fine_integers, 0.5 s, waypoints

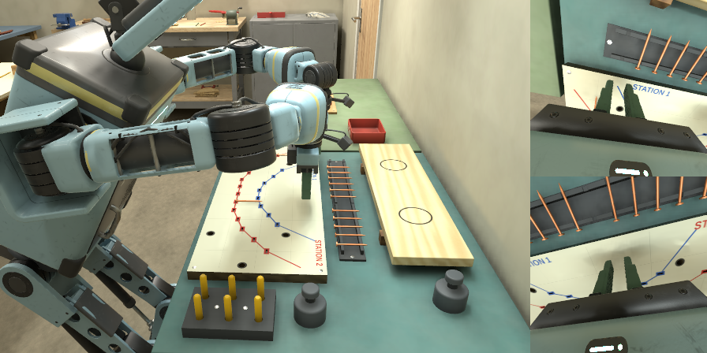R 503 14 903, -1 0 -100, 1 -100 0, 21. L 535 272 903, -1 0 -100, 1 -100 0, 21. Base. Camera 492 -904 1406, -8 89 -45, 100 8 -2
50329,1351,90299,31405,104,-165,2063,53512,27197,90327,-31384,-108,159,2063,0,0,0

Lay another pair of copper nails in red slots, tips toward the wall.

59149,447,89383,31406,115,-72,2063,59168,24468,89359,-31378,-101,129,2063,5,-8,0
